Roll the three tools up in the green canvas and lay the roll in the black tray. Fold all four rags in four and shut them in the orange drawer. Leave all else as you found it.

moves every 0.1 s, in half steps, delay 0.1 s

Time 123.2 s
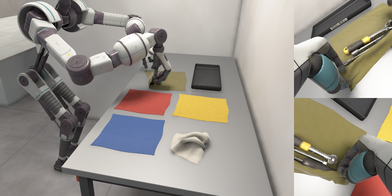C526 R514631583451586512584550479000t519563648i530564654m504569655e421600528 L506634647497600500401497512011t521464653i523420655m509445593e474581766

L500512500
L500516500
L500518500
L500518500
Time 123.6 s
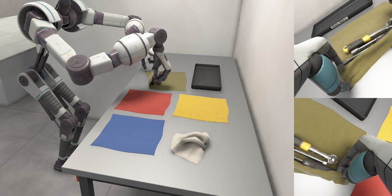C526 R514631583451586512584550479000t519563648i530564654m504569655e421600528 L506637647498600500401498511019t521469653i522414655m509445593e474583766

L500518500e500502500
L500518500
L500514500
hold
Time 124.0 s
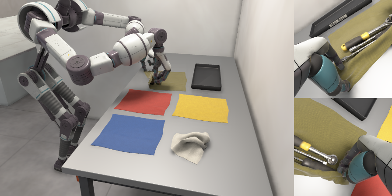C526 R514631583451586512584550479000t519563648i530564654m504569655e421600528 L506640647499600500401499511019t521469653i522415655m509445593e474583766

L500512500i500499500
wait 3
Lt500499500i500500501
Lt500497500i500502500m500501499
Lt501490498i501508498m500501496
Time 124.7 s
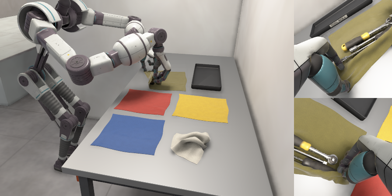C526 R514631583451586512584550479000t519563648i530564654m504569655e421600528 L506640647499600500401499510019t521469653i523415655m509445593e474584766

Lt501486497i502513497
Lt501488497i502513497m500500496
Lt501489497i502512497m500500496
Lt501492498i501509498m500500496
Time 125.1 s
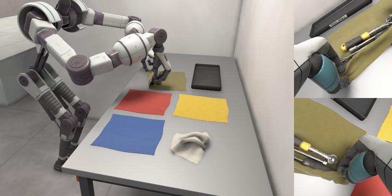C526 R514631583451586512584550479000t519563648i530564654m504569655e421600528 L506641647499600500401499510000t522457650i524426652m509446589e474584766

Lt501495499i501505499m500500496
Lt500497500i500504500m500500496
Li500503500m500500496
Lt500497500m500500496
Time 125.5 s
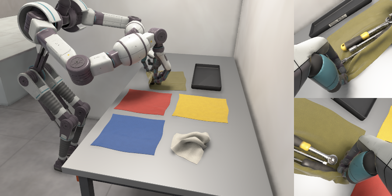C526 R514631583451586512584550479000t519563648i530564654m504569655e421600528 L506641647499600500401499511000t523452650i525431651m509446584e474584766

Lt500498500i500502500m500499497
Lm500499498
Lm500499498
Lt500498500m500499499
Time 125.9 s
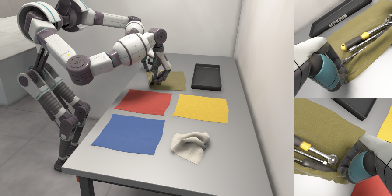C526 R514631583451586512584550479000t519563648i530564654m504569655e421600528 L506641647499600500401499511000t522452651i525432652m509445579e474584766

Lt500499500i500501500
Lt500500501i500499501
Lt500501501i500498501
Lt499502501i499497501m500500502
Lt499500500i500500501m500501504
Lt501490497i502510497m500501504
Lt503478491i504521491
Lt503472488i505527487m500500499
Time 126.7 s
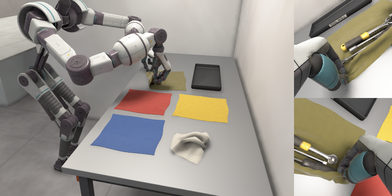C526 R514631583451586512584550479000t519563648i530564654m504569655e421600528 L506640647499600500401499511000t522452651i525432653m509445582e474584766

L498508500m500499497
Lt503472488
Li505527487
Lt503472487i505528486m500500499
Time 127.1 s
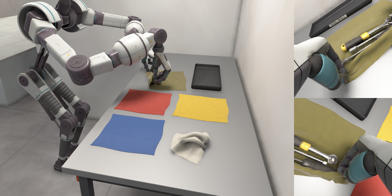C526 R514631583451586512584550479000t519563648i530564654m504569655e421600528 L506640647499600500401499511000t522450651i525432653m509444580e474584766

Lt504472487m500500499
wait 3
L500504500
L500500500
L500496500500502502500
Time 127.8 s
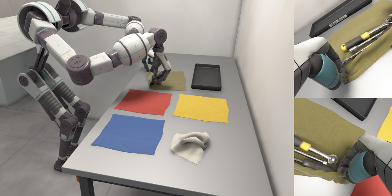C526 R514631583451586512584550479000t519563648i530564654m504569655e421600528 L506640647499600500401499511000t522450651i526432653m509444579e474584766

L500492500500502502500
L502490500500502502500t503472487
L502490498
L502490498500502502500
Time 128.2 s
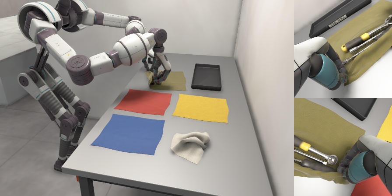C526 R514631583451586512584550479000t519563648i530564654m504569655e421600528 L506639647497600500401497512000t522450651i526432653m509444579e474583766

L502490500
L502490500500502502500
L500490500
L500490498500502502500
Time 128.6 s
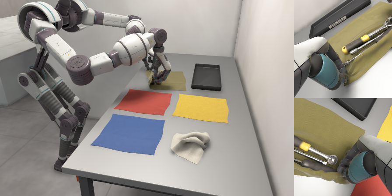C526 R514631583451586512584550479000t519563648i530564654m504569655e421600528 L506637647496600500401496513000t522450651i526432653m509444579e474582766

L502490500
L502494500500500502500
L500498500
hold
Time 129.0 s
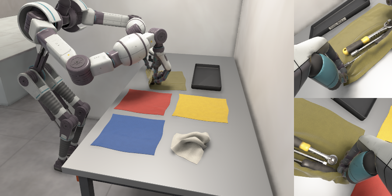C526 R514631583451586512584550479000t519563648i530564654m504569655e421600528 L507635646495600501401495514000t522450651i526432653m509444579e475581766

hold
L506494497501500504500
L509488496501500508500
L513484496502500512500
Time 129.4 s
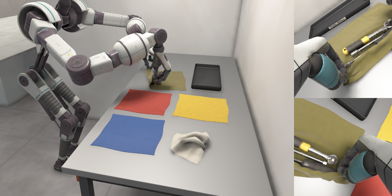C526 R514631583451586512584550479000t519563648i530564654m504569655e421600528 L507635646494600501401494513000t522450651i526432653m509444579e475581765

L513486494502502512500e508482488
L515486493502500510500
L515488495502500510500
L515494495502500512500
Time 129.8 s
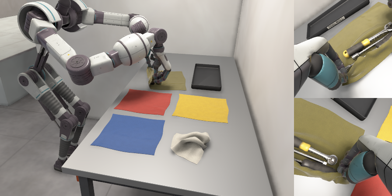C526 R514631583451586512584550479000t519563648i530564654m504569655e421600528 L509632645486599502402486514000t522450651i526432653m509444579e477578763

L517494495500500512500
L517498495500500512500
L517500495502502512500
L519500494503502514500
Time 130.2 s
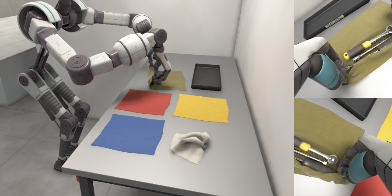C526 R514631583451586512584550479000t519563648i530564654m504569655e421600528 L512631644478597503403477513000t522450651i526432653m509444579e478577760

L519500494503502514500
L521500494503502514500
L521500494503502514500
L521500494503500514500
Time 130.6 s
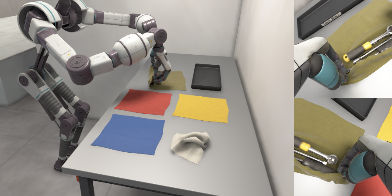C526 R514631583451586512584550479000t519563648i530564654m504569655e421600528 L516631643468595505406468514000t522450651i526432653m509444579e479577756

L522502496503500514500
L521502494503502514500e510494476
L523502494503502514500e510492476
L523500494503502514500
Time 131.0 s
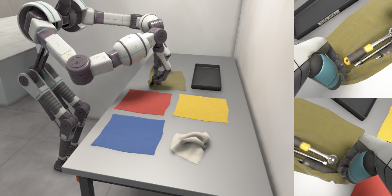C526 R514631583451586512584550479000t519563648i530564654m504569655e421600528 L520631642458591507411458515000t522450651i526432653m509444579e481577751

L521500494500502512500
L513500496
L506502499500500502500
hold
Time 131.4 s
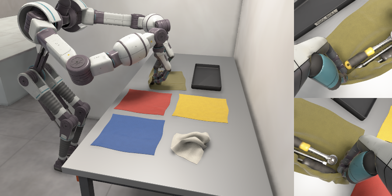C526 R514631583451586512584550479000t519563648i530564654m504569655e421600528 L524631641451587508415450515000t522450651i526432653m509444579e483576747

hold
hold
R500496500 L500496500
R500492500500498498500 L502494502
R500488500 L502492502
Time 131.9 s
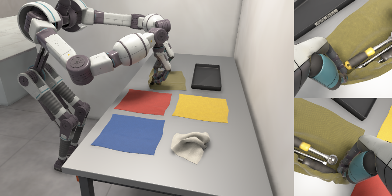C526 R514631583451586512584550479000t519563648i530564654m504569655e421600528 L524631641451587509415450515000t522450651i526432653m509444579e483576747

R500488498 L502492502500500498500
R502488498 L504492501
R502490500500498498500 L504492501
R500490500 L504492501
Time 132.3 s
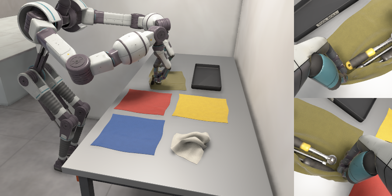C526 R514628583452587512585550480000t519563648i530564654m504569655e421599528 L524629641452587508414451515000t522450651i526432653m509444579e483576747

R500490500 L502492502500500498500
R500488498500498498500 L502492502
R500490500 L502492502
R502490498 L504492501
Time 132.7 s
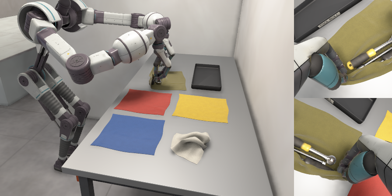C526 R514626583453588511585548481000t519563648i530564654m504569655e421598528 L525628642453588508414452515000t522450651i526432653m509444579e483575747

R502490500 L504494501500500498500
R502488500500498498500 L504494501
R500490500 L502492502
hold
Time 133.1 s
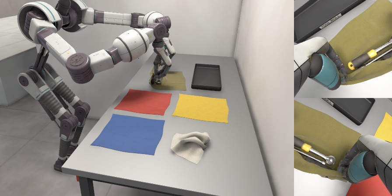C526 R515624582454588510586548482000t519563648i530564654m504569655e421597528 L526626642453588508413453515000t522450651i526432653m509444579e483574748

R500498500
hold
hold
hold
hold
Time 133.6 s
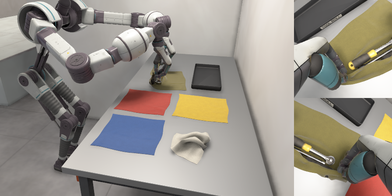C526 R515623582454588510586547482000t519563648i530564654m504569655e422597528 L526626642453588508413453515000t522450651i526432653m509444579e483574748

R498498498
hold
hold
hold
R504502499501500504500e506488501 L508500499501500504500
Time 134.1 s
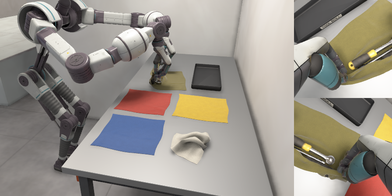C526 R514623582454588510586547482000t519563648i530564654m504569655e421597527 L526626642453588508413453515000t522450651i526432653m509444579e483574748

R510504498502500510500e515476503 L514502497502500510500
R513506496502500512500e520474507 L516502497502500512500
R513508496502500512500e518480509 L515504495502500512500
R513506496502500512500e519486513 L516502497502500512500
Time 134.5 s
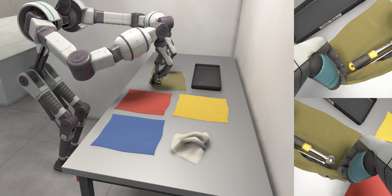C526 R516624582449585511584552483000t519563648i530564654m504569655e424593528 L528626642449585509416448515000t522450651i526432653m509444579e484574745

R511506496502500512500e519490515 L514502497502500512500
R511508496502500512500e517488513 L514504497502500512500
R511508496502500510500e516484511 L514504497502500510500
R513508496502500510500e516480511 L514504497502500510500
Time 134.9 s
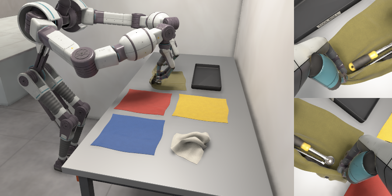C526 R518625581442580512579560484000t519563648i530564654m504569655e428591531 L530626641442580510421441514000t522450651i526432653m509444579e485574740

R511510496502500510500e516480511 L514506497502500512500
R510512498502500512500e519480513 L514506497504500511500
R512512498502500510500e519482513 L512508498504500511500
R512512498502500510500e519484515 L511510496502500510500
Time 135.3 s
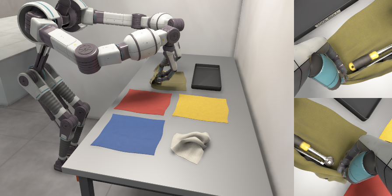C526 R520627580435575514574566485000t519563648i530564654m504569655e431586533 L533627641435575511426434513000t522450651i526432653m509444579e486575734

R509512496502500510500e517484515 L512510500502500510500
R509512496502500510500e518490519 L510510498502500510500
R509514496502500512500e518496523 L510510498502500512500
R509518496502500512500 L512514498502500512500
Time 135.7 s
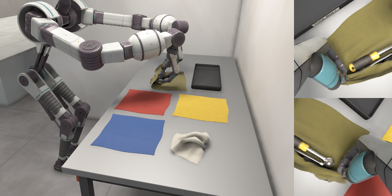C526 R522629580430570515568572486000t519563648i530564654m504569655e435584537 L535629640429570512431428512000t522450651i526432653m509444579e487575729

R510518498502500510500 L510514498502500510500
L506508499501500506500
hold
hold
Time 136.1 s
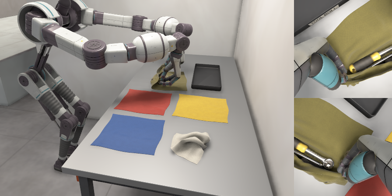C526 R523632580425564516563577487000t519563648i530564654m504569655e438584541 L537631640424564513437423511000t522450651i526432653m509444579e487577724

hold
hold
L502500500
hold
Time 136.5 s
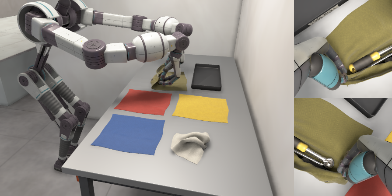C526 R523632580425565516563576487000t519563648i530564654m504569655e438584541 L536631640425564513437423511000t522450651i526432653m509444579e487577724

hold
hold
hold
hold
R502502500500500502500t506517491i498481491m502487493 L502502500t503474489i504526488
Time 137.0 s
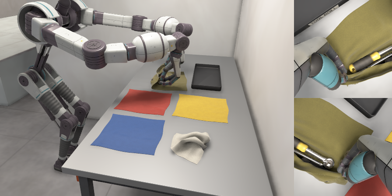C526 R523632580425565516563576487000t519563648i530564654m504569655e438584541 L536631640425564513437424511000t522450651i526432653m509444579e487576724

R504502497t505506498i499489495m502491496 L504502499t502486495i502515494m500501505
R506500497t502489503i497502499m502500498 L506502499t500503501i499499500m499499509
R506498497t501485505i496508502m501499499 L508500499t500507502i499495501m499501512
R506500499t502479506i498508502m501502499 L508500499t500512502i498490501m500501509
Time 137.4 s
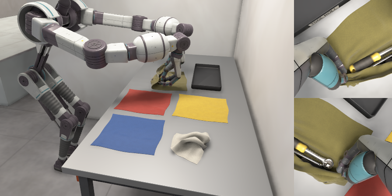C526 R524632579425564516563577487000t519562648i532563653m505570655e439584542 L537631640425564513437423511000t521451652i525432654m509444586e487577723

R508500497t505479506i500507502m501499499 L510500500t500507501i499494501m500501505
R511500496t504487502i500507500m500504499 L512500500t500506500i499495500
R515498493t500499500i499501500m500501500 L516498497t500501500i499499500
R519498492t499500499i499504500m500503500 L520498496t500504500i499496500
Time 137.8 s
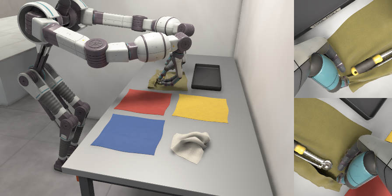C526 R526632579425564516563577487010t522541654i531571654m506572654e440583544 L540631640424564513437423511005t521461653i524424654m508446593e488576721

R521496492 L522498496t500502500i499498500
R523496492t500496500i500506500m500505500 L524496496t500505500i499495500
R523496492500500498500t500499500i500502500m500502500 L522496496500500498500t501502500i500498500
R519492494498498490500t500496500i500504500m500504500 L519492494498500490500t500504500i499496500
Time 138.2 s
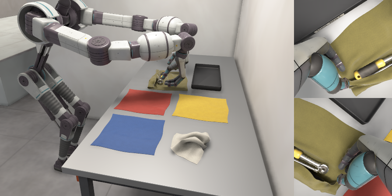C526 R530631577425564516562577487015t521540653i530576654m506576654e443581547 L544630639424564513437423511011t521464653i523420655m508445593e488575716

R518488497496498480500t500498500i500501500m500501500 L516490497498500480500t500501500i500498500e501482526
R516484497495498474500t500495500i500504500m500504500 L512484500498498476500t500502500i500497500
R514482499495498474500t500498500i500501500m500501500 L510482498496498476500t500502500i500498500
R514482499496498476500t500496500i500504500m500504500 L510484498496498476500
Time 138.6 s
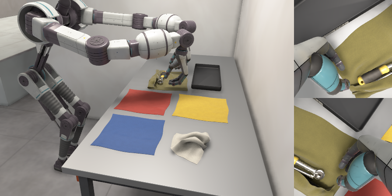C526 R534629576434574513572567486021t521537653i530579654m506579654e442580545 L548628638433573512427432512015t521466653i523417655m508445593e488572719

R516482499496500476500t500499500i500501500m500502500 L512484498496498476500t500502500i499498500
R516480499496500476500t500496500i500505500m500505500e478492469 L512482500496498476500
R514476501496498476500t501499500i500501500m500501500 L510478498496498476500t500502500
R514472501496498476500t501496500i500504500m500504500 L506476501496498476500i500499500
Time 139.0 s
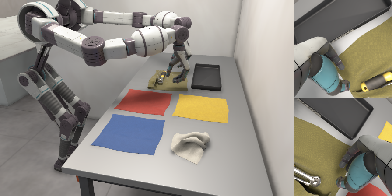C526 R538625576447584510583554484028t521534653i530582654m506583654e438580539 L551625638447584509417446513018t521468653i523415655m508445593e488570727

R513474502496498478500 L504478499496498476500
R508484501497500486500t500497500 L504486501
R504494501501500494500
L502502500498500500500
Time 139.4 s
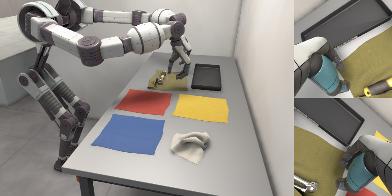C526 R541621576458591507589542484034t522531653i530585654m506586654e435578535 L552621638458591506410458513019t521470653i523415655m508445593e487569733

hold
hold
Ri500501500
Rt500495501i499507502m500495497
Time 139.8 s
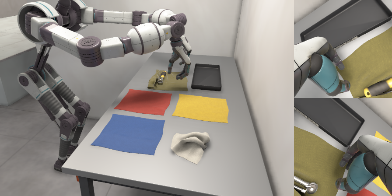C526 R541621576458591508589542485035t521530653i530585655m506586654e434579535 L552622638458591506410458513019t521470653i523414655m508445593e487569733

Rt500482503i497521503m501480484
Rt500469501i494530501m502471463
Rt500466498i493534496m502475453
Rt500473496i494523495m502492463
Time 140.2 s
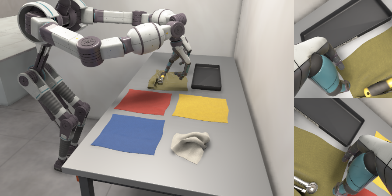C526 R541621576458591508589542485058t521507656i526612657m507559626e434579535 L552622638458591506410458513019t521470653i523414655m508445593e487569733

Ri497512497m501498481
Rm500498492
Rm500499494
Rt500501500i500499500
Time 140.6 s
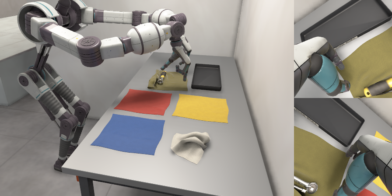C526 R541621576458591508589542485084t521486652i521628653m508553597e434579535 L552622638458591506410458513019t521470653i523414655m508445593e487569733

R504500497499498496500i500499500 L502502502501498496500
R508500497499498492500t500510503i500491503m500500498 L504502501501498492500
R509502496498498490500t500505501i500499500m500500499 L505502503498498488500
R510502498498498488500t500508502i500498501 L505504503498498488500
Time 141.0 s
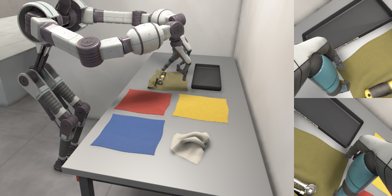C526 R542621575461592507591539485075t521491653i522620656m509554593e434579534 L553622638461592506409461512019t521470653i523414655m508445593e487569734

R508502499498498488500t500516502i500488502m500500497 L505506503498500490500
R508502499498498490500t500500499i500499500m500500501 L504506501498500490500
R508506497500498490500t500498498i500501498 L504506501498498490500
R508506499500498490500t500497498i500503498 L503506504498498490500
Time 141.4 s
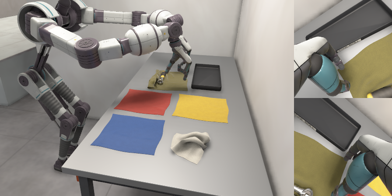C526 R544622575468595505594532486064t521500655i522615656m509554592e432580532 L554623638469595504406468512019t521470653i523414655m508445593e486570737

R508506499498498488500t500506499i500496499 L503508504500498490500
R508504499498498488500t500505500 L502508502500500488500e497498515
R506506499498498490500t500506500i500495500 L502508502498500488500e498498513
R506506497500498490500t500506500i500494500 L502508502498498490500
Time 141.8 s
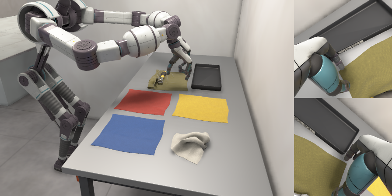C526 R546623575476597503596524487060t522503653i522613655m509554593e430582531 L555625639476597503404476511019t521470653i523414655m508445593e485570740

R506508499500498490500t500508500i500492500 L503510504498498490500
R506508499500498490500t500510500 L502512502498498490500
R504508499498498488500t500510500i500495500 L502510502498498490500
R504508497498498488500t500504500i500494500 L500510500498500490500
